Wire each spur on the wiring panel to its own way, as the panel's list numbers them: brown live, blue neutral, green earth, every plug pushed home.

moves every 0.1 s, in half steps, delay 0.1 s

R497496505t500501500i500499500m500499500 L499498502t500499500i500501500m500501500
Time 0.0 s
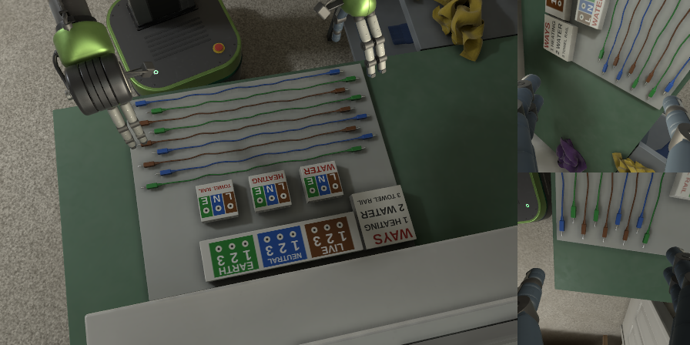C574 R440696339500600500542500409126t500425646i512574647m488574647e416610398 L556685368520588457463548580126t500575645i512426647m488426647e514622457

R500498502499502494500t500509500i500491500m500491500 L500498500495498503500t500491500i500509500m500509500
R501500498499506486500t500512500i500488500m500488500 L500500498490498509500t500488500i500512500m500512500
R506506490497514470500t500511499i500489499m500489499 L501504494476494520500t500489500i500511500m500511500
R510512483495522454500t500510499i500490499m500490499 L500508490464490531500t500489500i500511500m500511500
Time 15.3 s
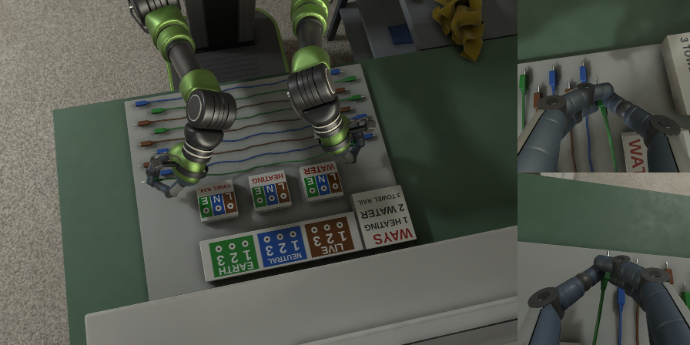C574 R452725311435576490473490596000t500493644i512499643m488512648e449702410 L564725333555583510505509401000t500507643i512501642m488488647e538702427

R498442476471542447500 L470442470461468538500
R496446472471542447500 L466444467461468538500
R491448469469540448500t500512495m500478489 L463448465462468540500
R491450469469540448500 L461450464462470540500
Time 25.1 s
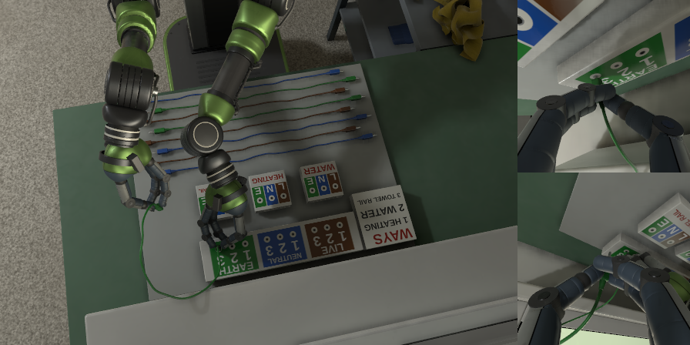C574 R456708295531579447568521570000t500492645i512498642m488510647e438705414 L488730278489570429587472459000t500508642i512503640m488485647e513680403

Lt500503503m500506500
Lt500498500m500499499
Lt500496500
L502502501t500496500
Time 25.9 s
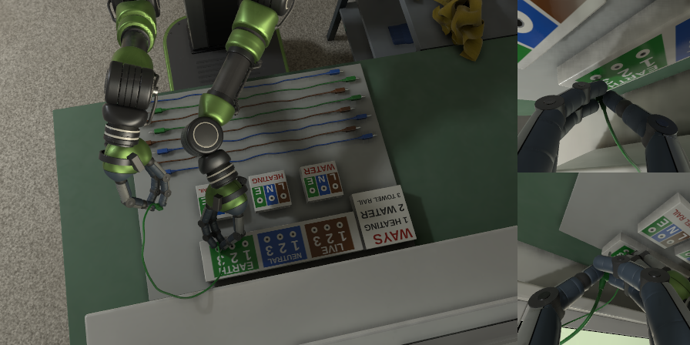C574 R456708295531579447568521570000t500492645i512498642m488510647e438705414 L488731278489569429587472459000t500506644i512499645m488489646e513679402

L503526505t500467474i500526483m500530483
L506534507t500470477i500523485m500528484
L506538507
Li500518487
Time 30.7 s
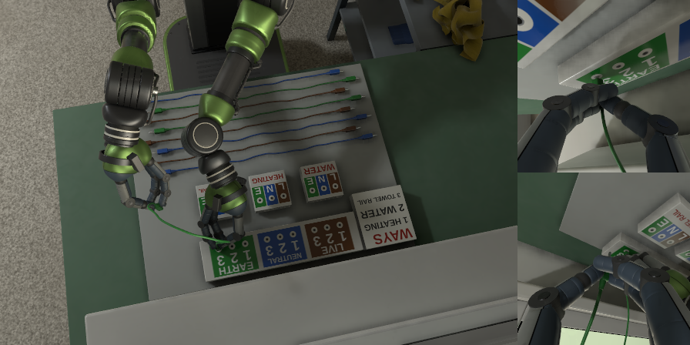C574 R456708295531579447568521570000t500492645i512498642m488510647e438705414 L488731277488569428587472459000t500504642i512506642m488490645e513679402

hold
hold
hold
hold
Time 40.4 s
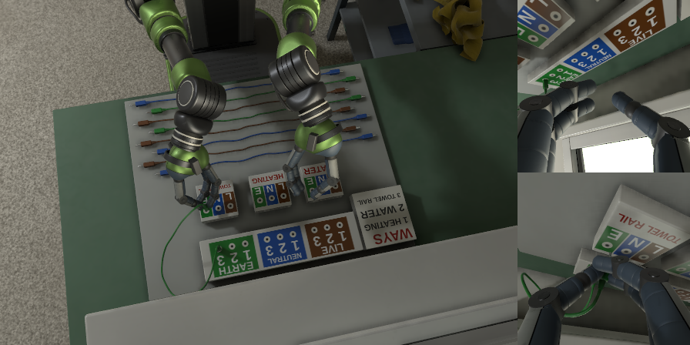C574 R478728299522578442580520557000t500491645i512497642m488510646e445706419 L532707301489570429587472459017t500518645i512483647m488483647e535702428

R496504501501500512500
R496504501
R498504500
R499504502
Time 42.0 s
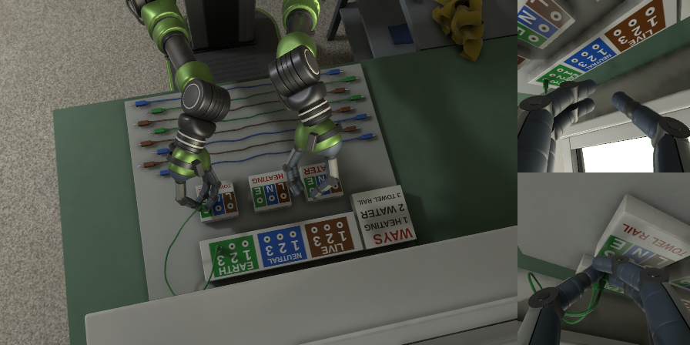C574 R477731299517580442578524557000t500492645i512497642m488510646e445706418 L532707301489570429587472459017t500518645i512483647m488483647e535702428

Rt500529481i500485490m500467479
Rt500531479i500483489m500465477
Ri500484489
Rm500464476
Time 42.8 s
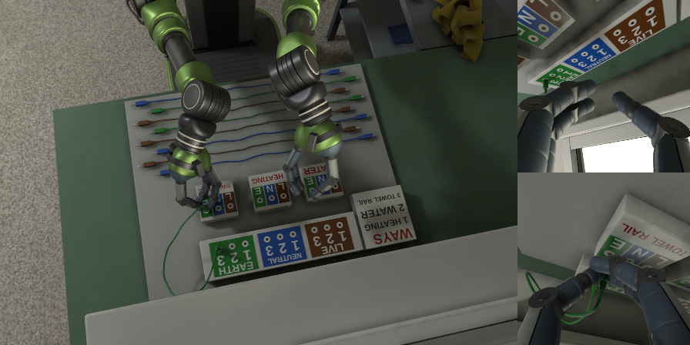C574 R477731299518580442578524557000t500493644i512494641m488510646e445706418 L532706301489570429587472459017t500518645i512483647m488483647e535702428

R502518500
R502524501
R500530502
R500532502
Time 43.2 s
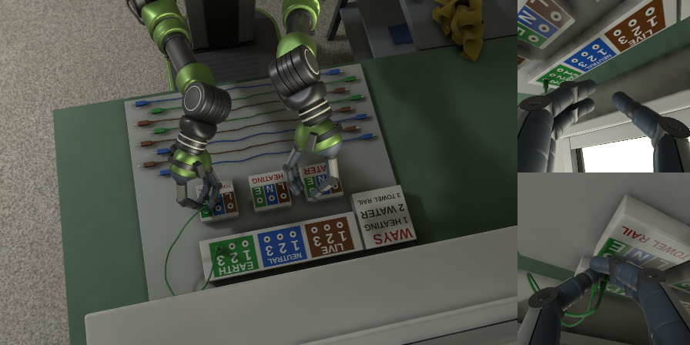C574 R478732298518579442578525557000t500493643i512494641m488511646e445706418 L532706301489570429587472459017t500518645i512483647m488483647e535702428

R498536500
R498536500t500533476m500468482
R497530497
R498514499
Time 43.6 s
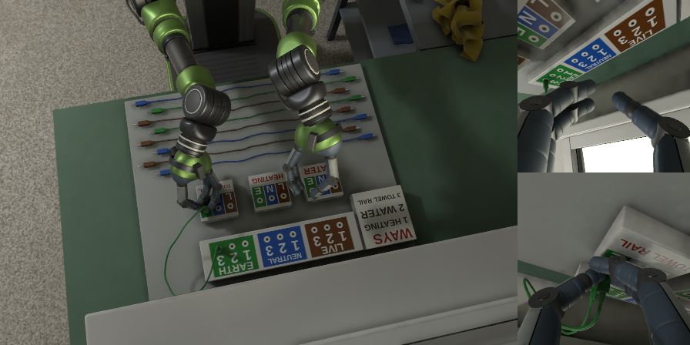C574 R477735298518579442578524557000t500495642i512494640m488512647e445706419 L532707301489570429587472459017t500518645i512483647m488483647e535702428

R500506500t500530478m500466480
R500498500
hold
hold
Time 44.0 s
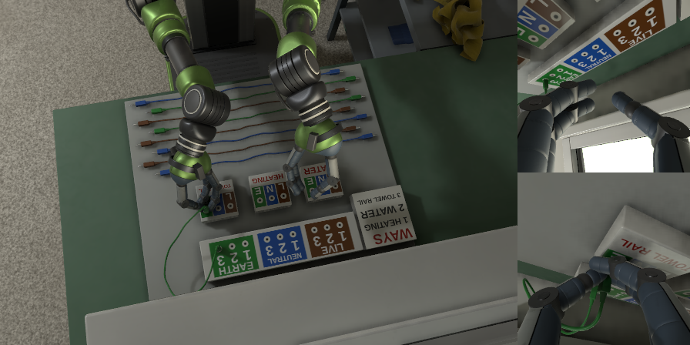C574 R477735298518580442578524557000t500495642i512494640m488512647e445706419 L532707301489570429587472459017t500518645i512483647m488483647e535702428

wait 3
R500500502
Rt500523486i500489493m500472486
Rt500508496i500496498m500490497
R500498502t500499500i500501500m500501500
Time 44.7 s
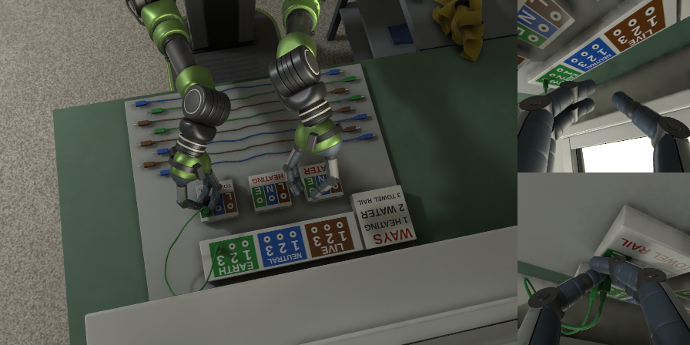C574 R477735299518580442578524557000t500494642i512495641m488513647e445706419 L532706301489570429587472459017t500518645i512483647m488483647e535702428

R500488502t500498500i500502500m500502500
R500478502i500502500m500503500
R500466502t500501499i500502500
R500464502m500501499
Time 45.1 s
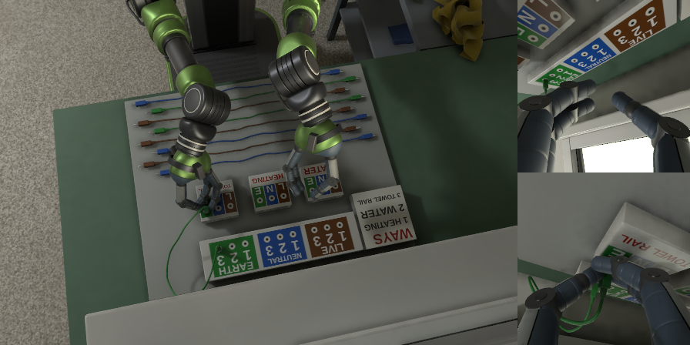C574 R477733299518580442578524557000t500492643i512497640m488516648e445706418 L532707301489570429587472459017t500518645i512483647m488483647e535702428

R501472504t500501499
Ri500502501
Rt500500499
Rt500496502i500511504m500498500
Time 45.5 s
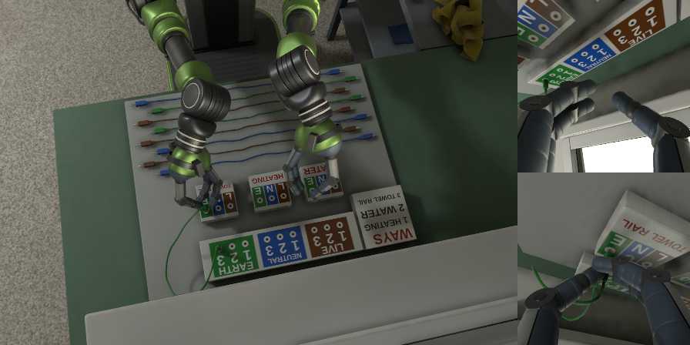C574 R477730299518580442578524557000t500492642i512497640m488516647e445706418 L532707301489570429587472459017t500518645i512483647m488483647e535702428

Rt500496504i500509507m500495500
Rt500497503i500508506m500495500
Rt500501502i500502503m500494500
Rt500504500i500499500m500494499
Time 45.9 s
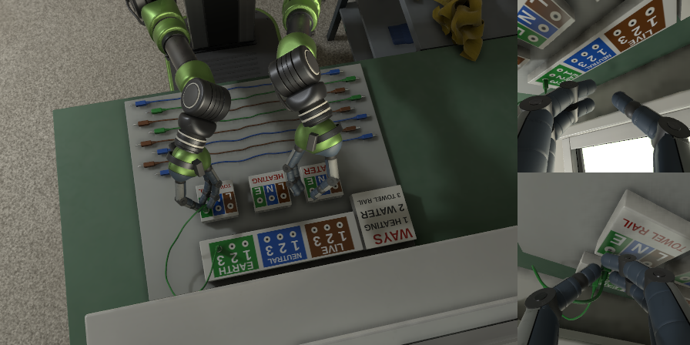C574 R477730299518580442578524557003t500489646i512506647m488511647e445706418 L532707301489570429587472459017t500518645i512483647m488483647e535702428

Rt500504500m500494500
R498502500t500500499i500499500m500494500
R498506500t500505497i500496498m500496498
R498514500t500508497i500495498m500495497
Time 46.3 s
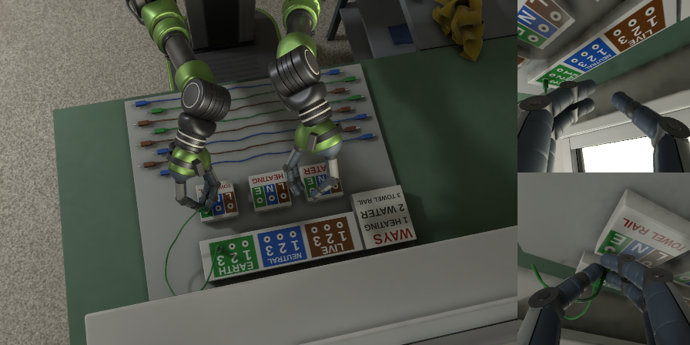C574 R477730299518580442578524557000t500490645i512504646m488508647e445706418 L532707301489570429587472459017t500518645i512483647m488483647e535702428

R496520501t500507498
R497526503
R497534503
R497540503
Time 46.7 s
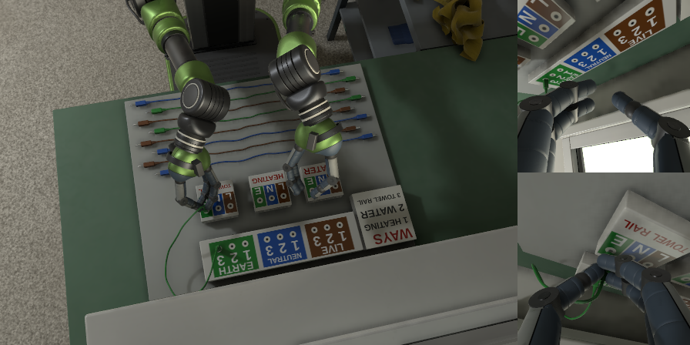C574 R477730299518579441578525557000t500491645i512502645m488508646e445706418 L532706302489570429587472459017t500518645i512483647m488483647e535702428

R499542502502500501500
R498536500
R496530501t500508497
R496514501
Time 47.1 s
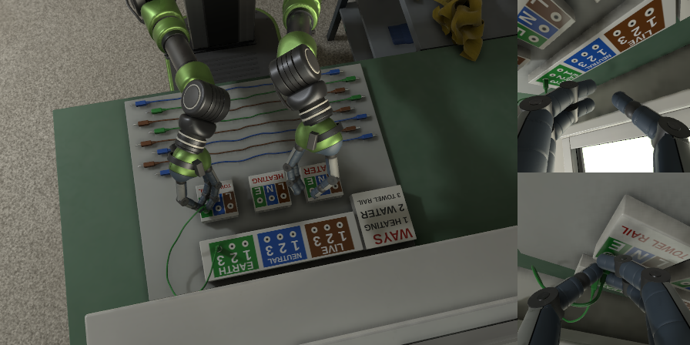C574 R478732299519578440578525557000t500490646i512501645m488508645e445706419 L532706302489570429587472459017t500518645i512483647m488483647e535702428

R496500501t500510496i500497499m500493499
R496498501
Rt500511495i500496498m500492498
R497500503
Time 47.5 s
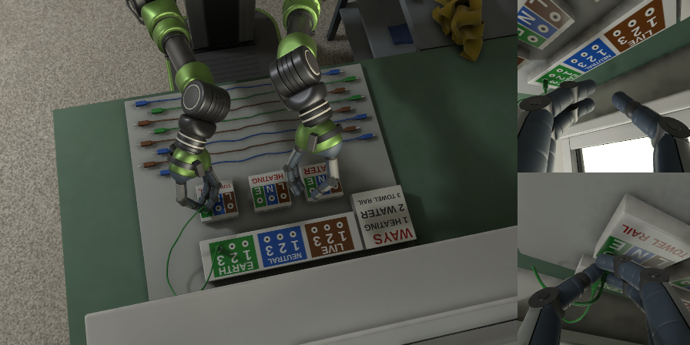C574 R477731299518579441578524557000t500491645i512501645m488509646e445706419 L532707301489570429587472459017t500518645i512483647m488483647e535702428

Rt500512495i500495498m500490497
Rt500512495i500495498m500489496
Rt500510496i500497499m500491497
Rt500507497i500498499m500493497 L501500504501500498500
R500502502t500504498i500502500m500495498 L509500510508504492500
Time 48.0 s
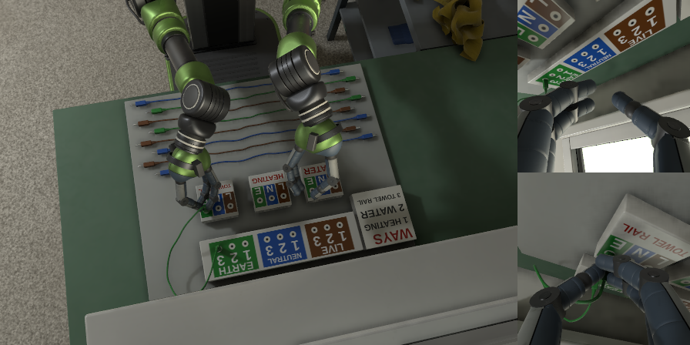C574 R477731299518579442578525557000t500493645i512500645m488509647e445706419 L532706301489570429587472459017t500518645i512483647m488483647e535702428

R502500501t500498499i500508501m500500499 L519502520517508484500
R502498501t500494501i500512502m500504500 L530504530529514473500
R503496503t500493501m500504500 L540506540537518463500
R501494506t500494501m500505501 L545506545543522457500
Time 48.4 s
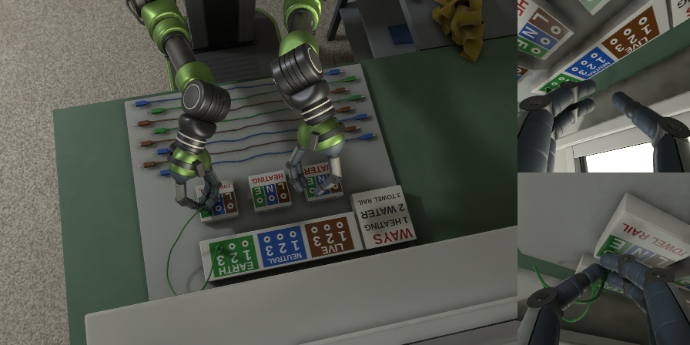C574 R477731299518579442578524557002t500490645i512507646m488510646e445706419 L535707304492575435583469454017t500518645i512483647m488483647e536702428

R500490508t500496500i500505500m500505500 L549506550546524452500
R498486511t500497500i500504500m500504500 L551508552548524452500
R497480513m500502500 L551510552548524450500
R497472515500498502500 L551510552548526450500
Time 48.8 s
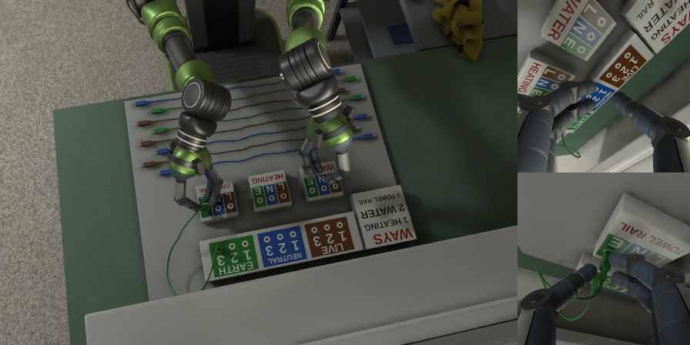C574 R477730300518580442578525557014t500484646i512515647m488516646e445706419 L542709311505589455568464436017t500518645i512483647m488483647e536701426

R496462517503498503500 L551510552550526449500
R495448522507492511500 L551514554550526451500
R493434524513486520500 L552518556551528453500
R490426527520478532500 L554522557551530455500
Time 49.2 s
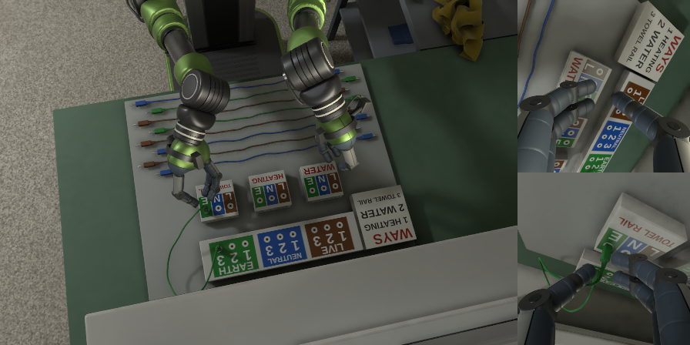C574 R477724302516581444576526560017t500483646i512516647m488516647e445706419 L552711321528594480546468417017t500518645i512483647m488483647e537701425

R487426525526472541500 L554528557552532457500
R483440524530466549500 L557532559552532459500
R481454523531462552500 L557534559553534461500
R478468521531460554500 L557534559551534462500
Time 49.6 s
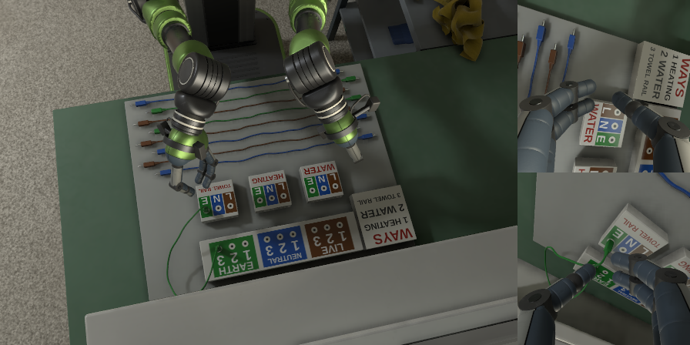C574 R475714306505590457560532574017t500483646i512516647m488516647e448704414 L561716330548588499525485404017t500518645i512483647m488483647e538702428

R476476522531460554500 L557534559551534462500
R474482520533460554500 L555538559551534462500
R474484520533460554500 L552540556549532464500
R476488520533458554500 L541550546544530467500
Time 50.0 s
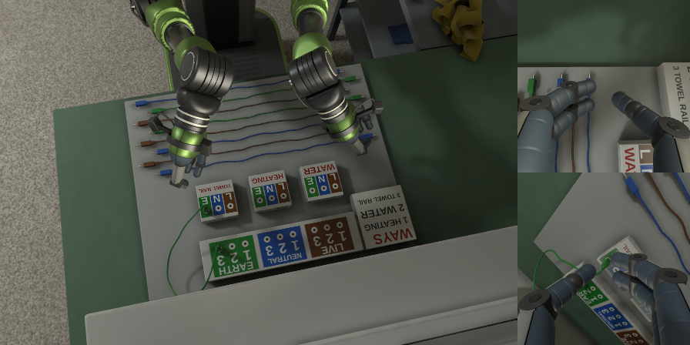C574 R471710310485595473533531589017t500483646i512516647m488516647e451702410 L570721339566575511506509401017t500518645i512483647m488483647e539705434

R476492520531458554500 L530556534537526473500
R476504522531456554500 L519560522528520479500
R474518522531456552500 L509554514522514487500
R475532524531456552500 L504542507
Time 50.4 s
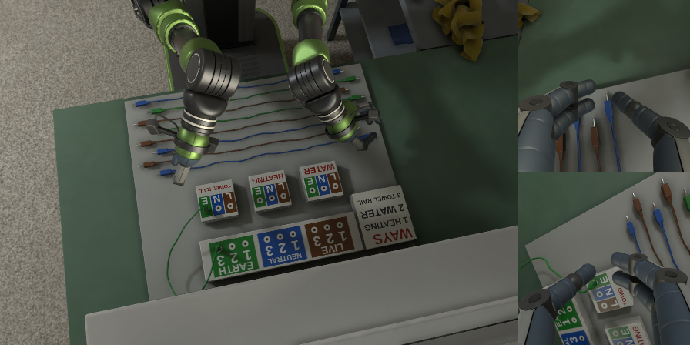C574 R466710313463591483503520598017t500483646i512516647m488516647e452701409 L575730344577562515496528404017t500518645i512483647m488483647e539706438

R472542523530454551500 L501526504507504496500
R473546525530454551500
R473548525528454551500
R473552525528454549500
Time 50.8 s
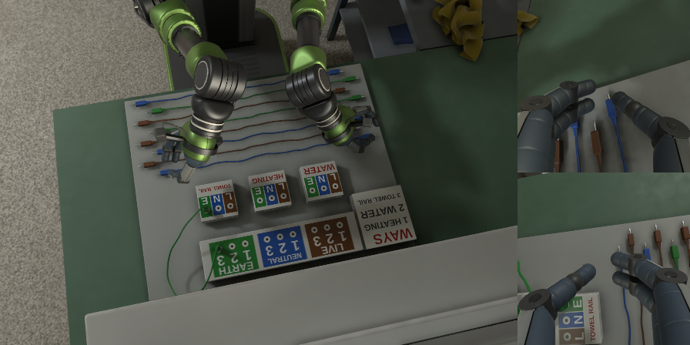C574 R462716317443581486476500597017t500483646i512516647m488516647e451703413 L576734345579559516494533406017t500518645i512483647m488483647e539706438

R474554522527456547500
R480562519524460542500
R485564516521466536500
R490564510516472527500
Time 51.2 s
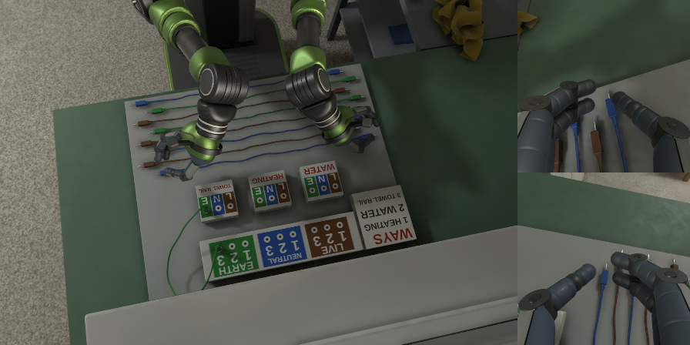C574 R458724320428567481457478588017t500483646i512516647m488516647e448706419 L576734345579559515494533406017t500518645i512483647m488483647e539706438

R494558508513480520500
R497544505
R499528502504492507500
hold
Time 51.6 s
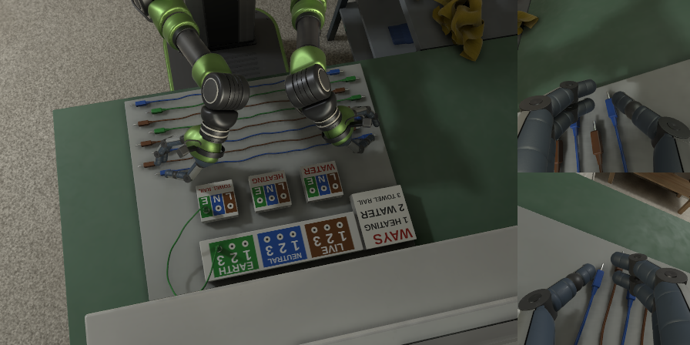C574 R457733321423560477451468581017t500483646i512516647m488516647e447706421 L576734345579559515494533406017t500518645i512483647m488483647e539706438

hold
hold
hold
hold
hold
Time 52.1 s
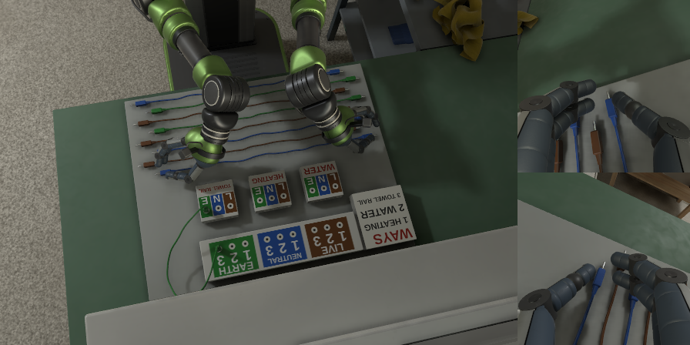C574 R456734321423559476450467580017t500483646i512516647m488516647e447706422 L576734345579559515494533406017t500518645i512483647m488483647e539706438

R499500502
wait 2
R499512502500502500500 L494514499500498498500
R500526502498504499500 L491526496500496498500
R500532502 L491534496
R500532500 L493532497
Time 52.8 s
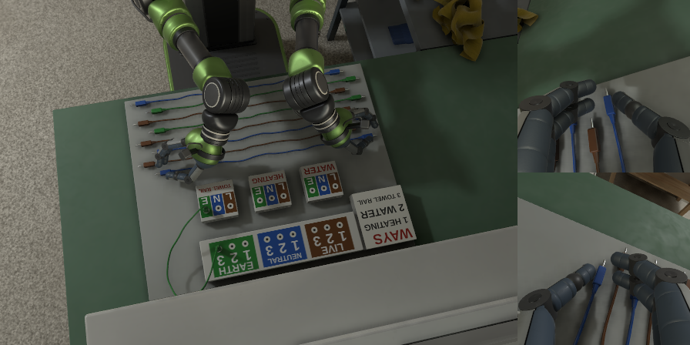C574 R456737321423559477451467581017t500483646i512516647m488516647e447707422 L575737344579559516495533406017t500518645i512483647m488483647e539706438

R500526502500502500500 L496526499
R500520502 L498520500
R500514502 L500514502
L500510502
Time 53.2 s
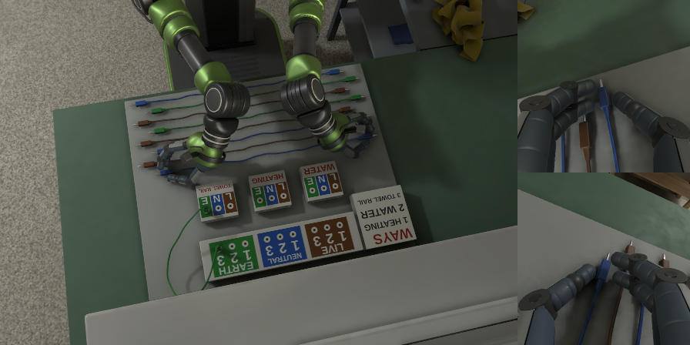C574 R457741320422559478452467581016t500483645i512516647m488516647e447706421 L574741344579558517496533406017t500517645i512483647m488483647e539706437

R499508502
Rt500498500 Lt500501501
hold
Rt500502501i500495500m500496500 Lt500498501i500505500m500505500
Rt500503501i500494500m500495500 Lt500497501i500506500m500506500
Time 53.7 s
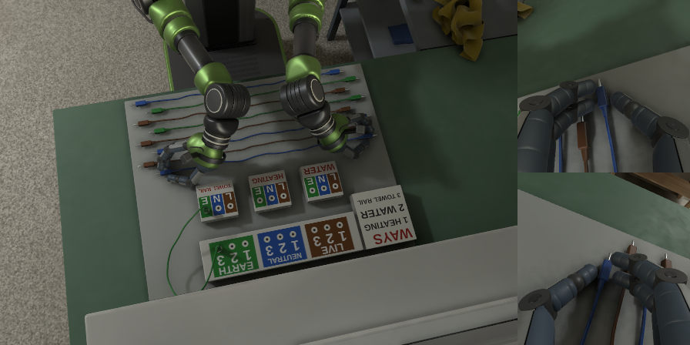C574 R457741320422559477452468582014t500485645i512515647m488516647e447706421 L574741343580558516496532405014t500516645i512484647m488484647e539706437

Rt500503501i500494500m500495500 Lt500496501i500506500m500506500
Rt500504500i500494499m500495500 Lt500496500i500506499m500506499
Rt500505500i500494500m500495500 Lt500495500i500506500m500507500
Rt500505500i500494500m500494500 Lt500499500i500505500m500501500
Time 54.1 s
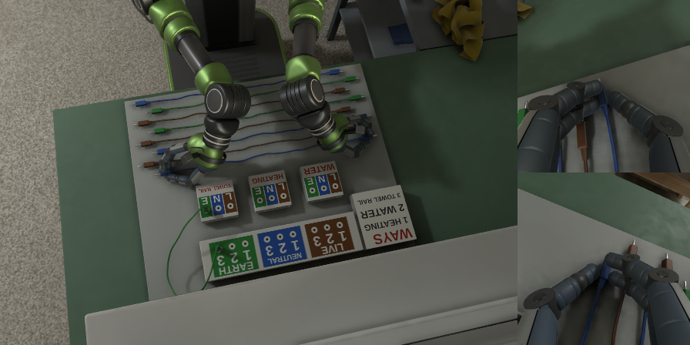C574 R457741320422559477452468581004t500488646i512508647m488511647e447706421 L574741343580558516496532405004t500512646i512492647m488490647e538706437

Rt500513493i500490495m500489495 Lt500493497i500504498m500506498
Rt500527483i500481488m500479489 Lt500478487i500515491m500517491
Rt500535473i500475482m500470481 Lt500467477i500524485m500528484
Rt500531478i500480487m500468481 Lt500467476i500523485m500533480
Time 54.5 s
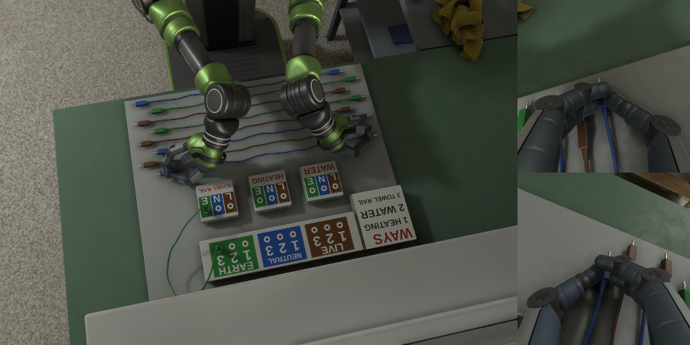C574 R457741320422559477452468581000t500494642i512497641m488512647e447706421 L574741343580558517496533406000t500506642i512502642m488489647e538706437

Rt500529480m500466480 Lt500470479i500518488
R497500507t500528481 L499500506t500471480m500534479
R499494506 L499492506
R501484506 L499482504
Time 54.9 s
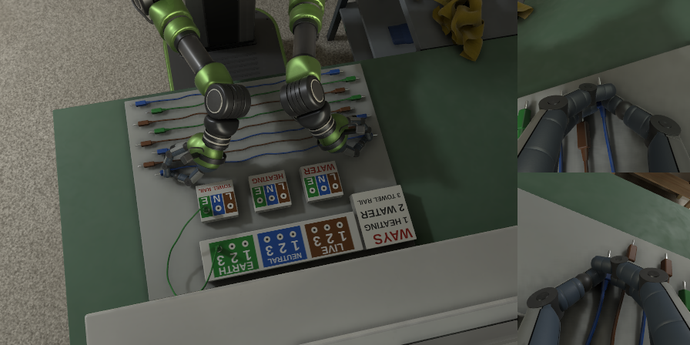C574 R457741320422559478452467581000t500494642i512496641m488512647e447706421 L574741343580558517496533406000t500506642i512504641m488489647e538706437

R501472504 L497472503
R502462501t500524485i500487492m500469482 L496464501t500476485i500513492m500531482
R502460501t500519490i500491495m500473485 L494462501t500481490i500509495m500527485
R502470501t500513494i500495498m500477489 L496470501t500486494i500505498m500523489
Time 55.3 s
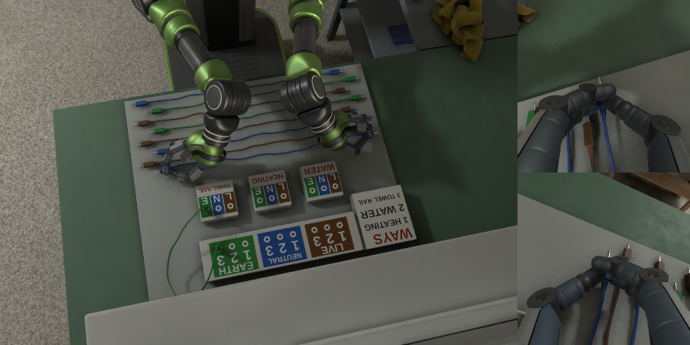C574 R457736321423559478452467581000t500494642i512497641m488512647e447706421 L574736344579559517496533406000t500506642i512503641m488489647e538706437

R502482501t500510496i500498499m500480491 Lt500490496i500502499m500520491
hold
hold
hold
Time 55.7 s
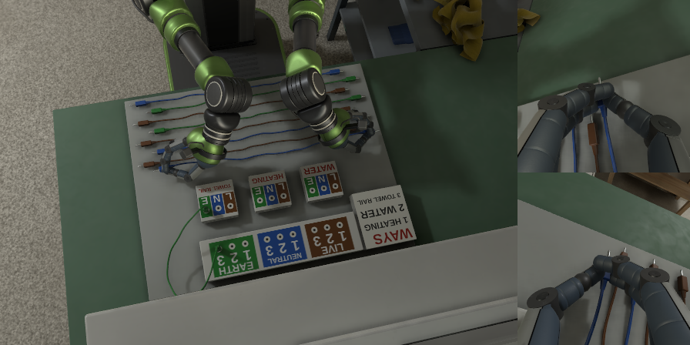C574 R457734321423559478452467581000t500493643i512498642m488511647e448706421 L574734344579558517496533406000t500508643i512502642m488489647e538706437

hold
R502486500496506491500 L498486499491494506500
R505472497491514479500 L497472495483486514500
R510452491484522467500 L495454489472476523500
R514442489482530457500 L493442485464470531500
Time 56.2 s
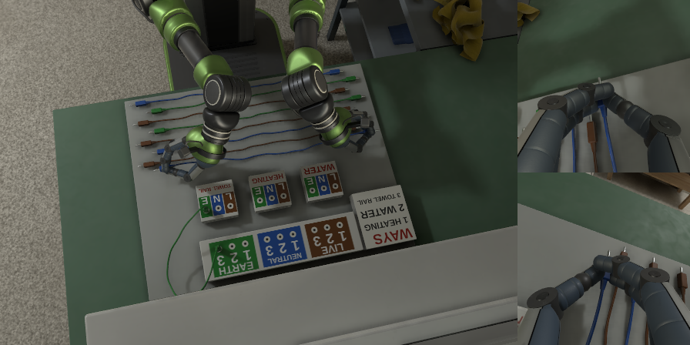C574 R458731320426565480454474585000t500493643i512498642m488511647e448706420 L573731343575564517500526403000t500508643i512502642m488489647e539705435

R517434484478534450500 L493434479457466537500
R520432481477536446500 L492432475454464539500
R525434476476538442500 L496434472452462540500
R528440471478538441500 L499438467452462542500
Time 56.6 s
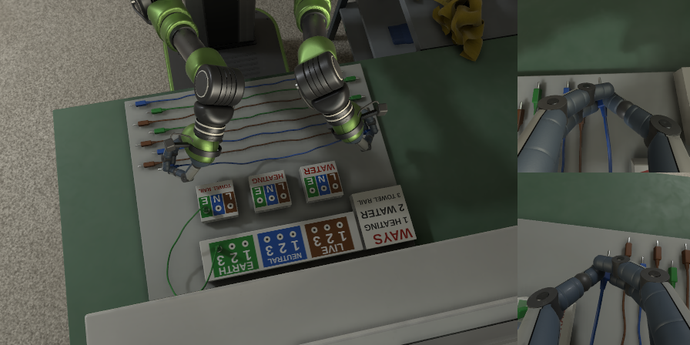C574 R462722317444581483467497594000t500493643i512498642m488511647e449704415 L572722339557581512515504401000t500508643i512502642m488489647e540704431

R529444467478536441500i500496498m500479490 L500442463452462542500m500520490
R531446464478536439500 L501446461452462542500
R531448464478536439500 L501448461452464542500
R531450464478536439500 L503450460453464544500
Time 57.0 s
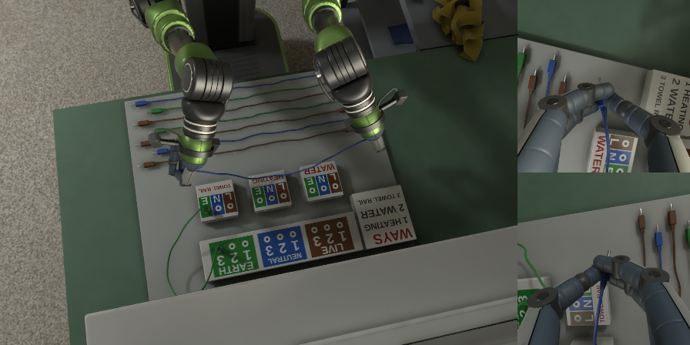C574 R466715312466592482485513598000t500492643i512498642m488511647e449703411 L571715333538592501534487407000t500508643i512502642m488489647e542702428

R533454464480536439500 L503452460453464544500
R533456464480534439500 L503456458453464544500t500489496m500521489
R535460463479534437500 L503462458451466544500
R534464461479532437500 L500466457451466546500
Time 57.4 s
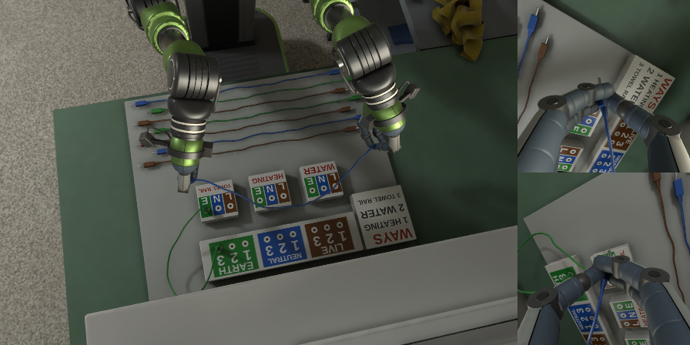C574 R473707305497597474514526596000t500492643i512498642m488511647e449701406 L571707325515597479558475423000t500508644i512502642m488489647e545701425

R536468461481532435500 L500468457451468546500
R538472460481530437500 L500470457451468546500
R542476460482532439500t500511496m500479489 L497476460453470546500
R548482460481532443500 L490482463457474543500
